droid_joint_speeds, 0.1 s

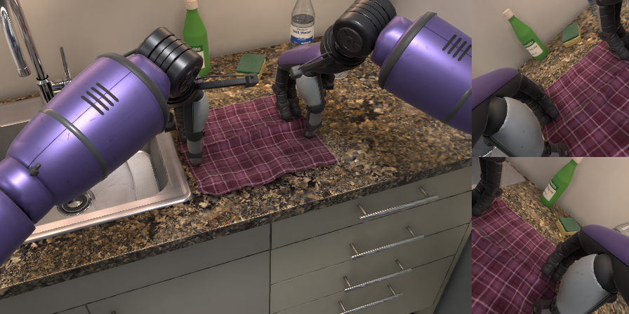R joints 52 11 -44 74 24 -74 27, 950 -103 27, 0 0 -100, 98 20 0, 56, tips 26 40 218, 42 122 220, 11 123 219, -17 70 116, -37 68 104. L joints 59 22 -61 81 31 -74 50, 926 155 27, -1 0 -100, -100 1 1, 58, tips 27 -39 218, 41 -124 220, 11 -123 219, -17 -71 115, -38 -68 104. Torso joints 587. Camera 113 202 713, 73 -13 -67, -21 -98 -4

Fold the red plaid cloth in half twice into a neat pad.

[0.00, 0.00, 0.00, 0.00, 0.00, 0.00, 0.00, 0.72, 0.000, 0.014, 0.000, 0.000, -0.017, 0.000, 0.000, -0.016, 0.000, 0.000, 0.000, 0.000, 0.000, 0.000, 0.000, 0.00, 0.00, 0.00, 0.00, 0.00, 0.00, 0.00, 0.71, 0.001, -0.012, 0.000, 0.000, 0.009, 0.000, 0.000, 0.016, 0.000, 0.000, 0.000, 0.000, 0.000, 0.000, 0.000, 0.000]
